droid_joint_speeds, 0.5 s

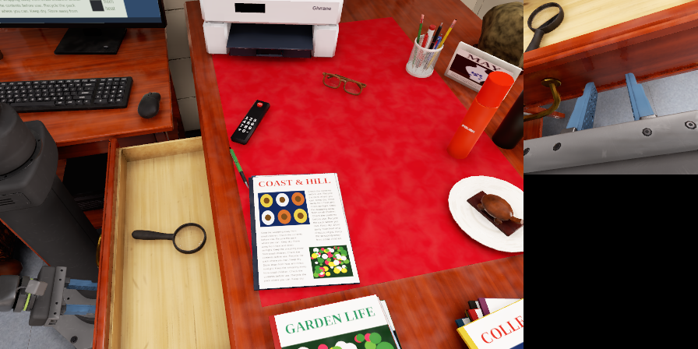R joints 90 67 116 92 55 -4, 202 -326 27, 82 -1 -58, -1 -100 0, 40. Camera 508 -690 838, 11 61 -78, 98 -20 -1

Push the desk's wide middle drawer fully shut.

[-0.47, 0.00, -0.06, 0.41, 0.02, 0.07, 0.63]
